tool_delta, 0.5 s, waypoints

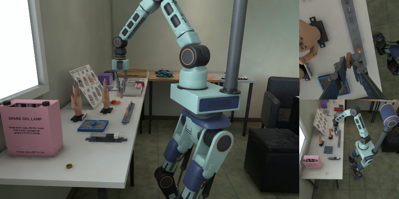R -171 297 1287, 0 100 0, 100 0 -3, 15. Base. Camera 1255, 0 27 96, 100 -1 0

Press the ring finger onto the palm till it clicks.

R601412395500500500485 B500500500
